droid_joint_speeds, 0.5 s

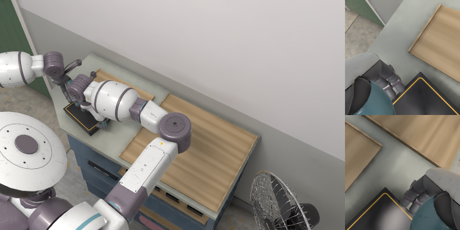R joints 119 1 -95 101 -93 91 3, 540 277 948, -3 52 -85, 13 -84 -52, 78, tips 21 10 153, 30 109 155, 5 106 155. L joints 101 83 -77 122 81 -88 111, 552 410 949, -14 -50 -85, -29 -80 52, 77, tips 21 -10 154, 30 -109 154, 6 -106 155. Torso joints 430. Base. Camera 6 -549 2267, 47 33 -81, 61 -79 3

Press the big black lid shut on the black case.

[-0.01, 0.01, -0.01, 0.01, -0.02, -0.01, 0.00, 0.49, 0.000, 0.000, 0.000, -0.001, -0.005, -0.002, 0.000, 0.000, 0.000, -0.02, 0.00, -0.01, -0.02, -0.02, 0.02, -0.01, 0.49, 0.000, 0.000, 0.000, -0.001, 0.006, 0.000, 0.000, 0.000, 0.000, 0.000, 0.000, 0.000, 0.000]
